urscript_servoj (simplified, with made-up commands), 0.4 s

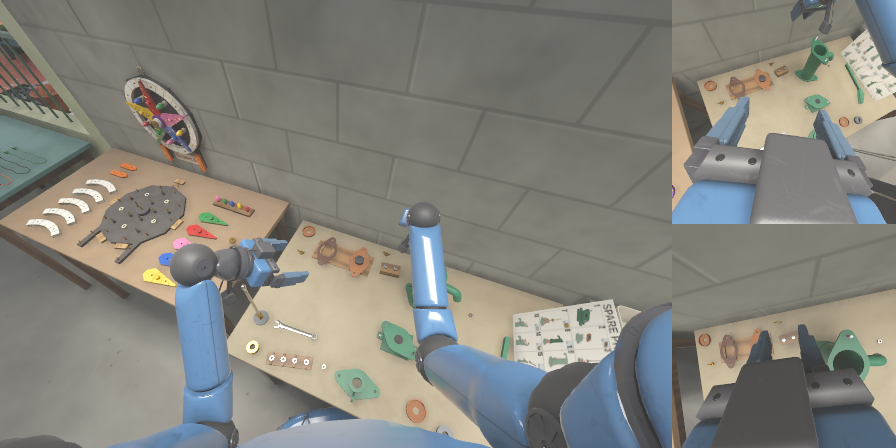R joints 8 16 96 -9 -78 22, 634 -325 333, 52 -23 -82, -49 -87 -7, 40. L joints -1 2 134 43 -102 -39, 458 59 469, 36 -68 -64, -88 -47 0, 94. Torso joints 828. Base. Camera 106 -9 1028, 63 -7 -78, -11 -99 0
right: servoj([0.1316, 0.2725, 1.6825, -0.1652, -1.3689, 0.3856])
right: rq_move(147)
left: servoj([-0.0185, 0.0373, 2.3323, 0.7567, -1.7747, -0.6722])
left: rq_move(0)
set_torso([0.828])
set_base([0.000, 0.000, 0.0000])

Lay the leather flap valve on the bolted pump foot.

right: servoj([-0.0972, 0.3940, 1.5147, -0.3310, -1.3617, 0.5792])
left: servoj([-0.0181, 0.0366, 2.3334, 0.7578, -1.7749, -0.6722])
